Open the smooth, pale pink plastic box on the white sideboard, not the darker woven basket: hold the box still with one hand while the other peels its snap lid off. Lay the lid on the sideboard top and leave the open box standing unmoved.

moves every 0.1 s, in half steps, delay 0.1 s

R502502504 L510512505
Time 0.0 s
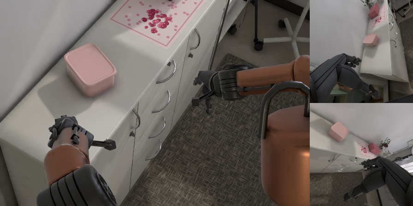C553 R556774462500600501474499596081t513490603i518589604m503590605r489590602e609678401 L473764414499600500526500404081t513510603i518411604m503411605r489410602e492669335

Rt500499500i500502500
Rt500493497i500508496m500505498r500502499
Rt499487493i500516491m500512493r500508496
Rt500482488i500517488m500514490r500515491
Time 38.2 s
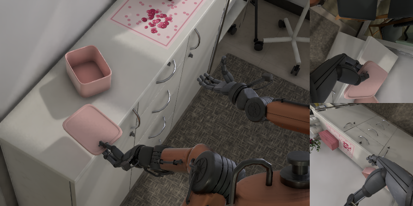C553 R566782498443464574478593529081t513468589i518610590m503611591r489611587e644742408 L489823446420496560514402512000t513468604i517456605m504457605r490460602e557740385

L502558506
L503540508
L505522510
L505516508
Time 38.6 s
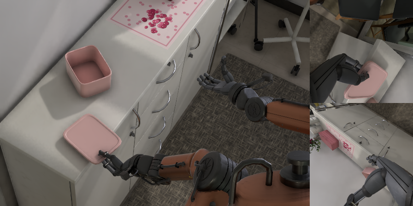C553 R565782498443464574478593529081t513468589i518610590m503611591r489611587e644742408 L489833446420496560514402511000t513468604i517456605m504457605r490460602e562750390

L505514508
L505514508500500500500
L505514508
L505516508
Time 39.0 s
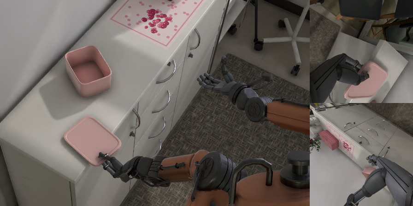C553 R566782498443464574478593529081t513468589i518610590m503611591r489611587e644742408 L489836446420496560514402511000t513468604i517456605m504457605r490460602e562753392

L505514508
L505510508
Li500504499
hold
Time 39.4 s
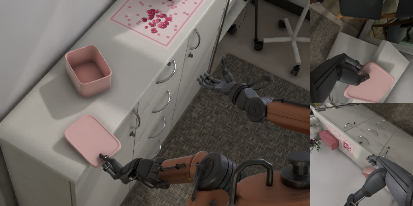C553 R566782498443464574478593529081t513468589i518610590m503611591r489611587e644742408 L489838446420495560514402511000t513470604i517456605m504458604r490460602e563755393

hold
L503500508t501480492i499510496m500503498r500502498
L503496508m500504498
Lt500493498i500503499m500501499r500501500
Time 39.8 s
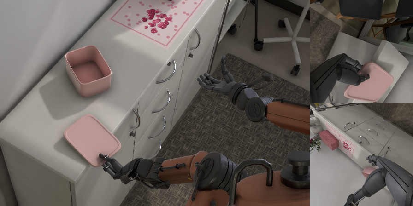C553 R566782498443464574478593529081t513468589i518610590m503611591r489611587e644742408 L489838446420495560514402511000t513469604i517457605m504458604r490460601e562754392

Lt500502500i501498500m500499500r500499501
Lt500504500i501495500m500496500r500497501
Lt500506500i500494500m500494500r500494501
Lt500512500i500486500m500487501r500484500
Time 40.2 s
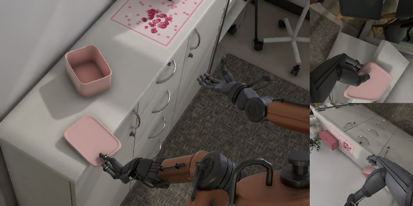C553 R566782498443464574478593529081t513468589i518610590m503611591r489611587e644742408 L489838446420496560514402511004t513472604i518454605m504456604r490459602e562754392

Lt499509500i500489500m500488501
Lt499505500m500491501
Lt500499500r500495500
Lt500498500
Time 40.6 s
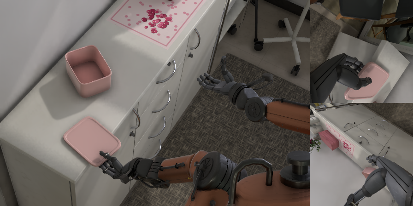C553 R565782498443464574478593529081t513468589i518610590m503611591r489611587e644742408 L489838446420496560514402511025t513480604i518442605m504443605r490443603e562754392

hold
L505502508
hold
L505502508
L506502506
hold
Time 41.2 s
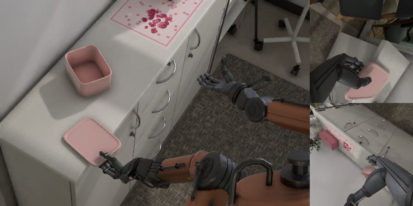C553 R566782498443464574478593529081t513468589i518610590m503611591r489611587e644742408 L489838446420496560514402511024t513479604i518442605m504443605r490442603e562754392

L509502507
L527502508500500498500
L549502507500500496500e513484483
L559500506500500494500e515482479
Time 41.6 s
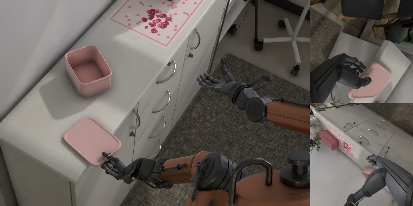C553 R565782498443464574478593529081t513468589i518610590m503611591r489611587e644742408 L494838446420497560512401511024t513479604i518442605m504443605r490442603e564753391

L555500506499498492500e505476482
L537490513499498482500e479456483
L519478519498498472500
L510474521498498466500
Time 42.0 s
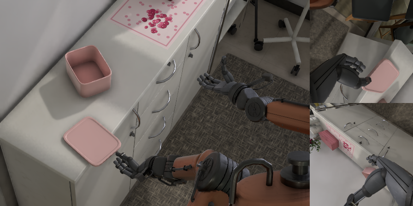C553 R566782498443464574478593529081t513468589i518610590m503611591r489611587e644742408 L501837447420506559502401512024t513479604i518442605m504443605r490442603e562749389

L506476522498500468500
L499484520499500482500
L491494517500500494500
L483500517
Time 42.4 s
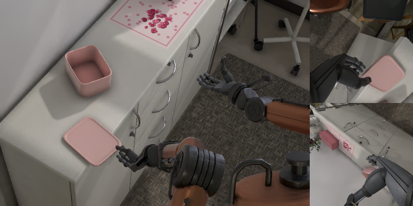C553 R565782498443464574478593529081t513468589i518610590m503611591r489611587e644742408 L502833449422521558484402514024t513479604i518442605m504443605r490442603e547738388

L479500520
L475500520
L476500522
L476500522
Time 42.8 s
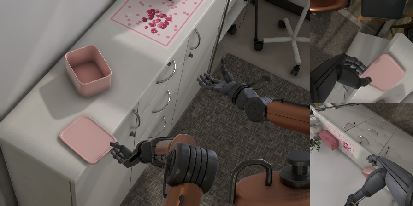C553 R565782498443464574478593529081t513468589i518610590m503611591r489611587e644742408 L496833453422522558483402514024t513479604i518442605m504443605r490442603e542738390

L478500522
L478498522
L477500520
L481500517
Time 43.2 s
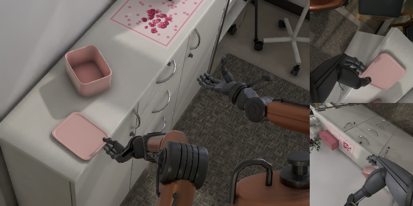C553 R566782498443464574478593529081t513468589i518610590m503611591r489611587e644742408 L491833456422522558483402514024t513479604i518442605m504443605r490442603e539739391

L489500515
L504500504
L524500492t500503500i500496501m499496500r500496500
L543484483
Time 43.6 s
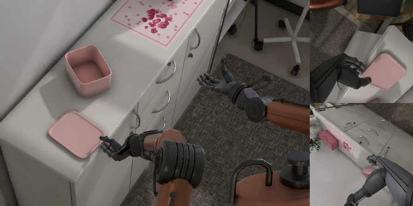C553 R565782498443464574478593529081t513468589i518610590m503611591r489611587e644742408 L490833456422522558483402514024t513479604i518442605m504443605r490442603e537739392

L554462476t500506500i500494500m500494500r500494500
L552442474t500506500i500495500m500494500r500494500
L545428479t500505500i500495500
L533422486t500508500i500493500m500493500r500493499
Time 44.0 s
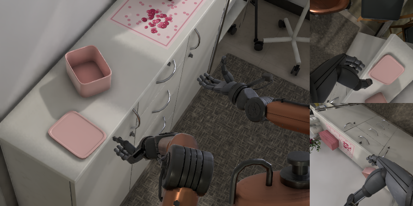C553 R566782498443464574478593529081t513468589i518610590m503611591r489611587e644742408 L501823450422521559483402513037t513485604i518436605m503436605r490435603e540732384

L524426492m500494500
L514440497r500496500e476458450
L508460501e481470461
L506482504
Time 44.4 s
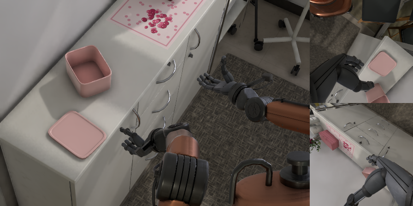C553 R566782498443464574478593529081t513468589i518610590m503611591r489611587e644742408 L505807447422521559483402513049t512492604i518430605m503429605r490429602e536722373

hold
hold
hold
hold
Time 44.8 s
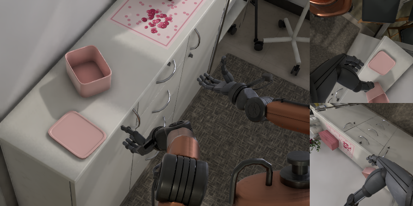C553 R566782498443464574478593529081t513468589i518610590m503611591r489611587e644742408 L505807447422521558483402513050t512492604i518430605m503429605r490429602e536722373

L500500506
hold
L502500506
hold
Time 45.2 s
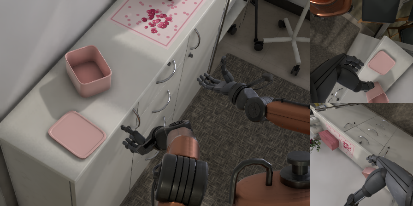C553 R565782498443464574478593529081t513468589i518610590m503611591r489611587e644742408 L505806447422521558483402513050t512492604i518430605m503429605r490429602e536722373

hold
hold
hold
hold
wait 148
done
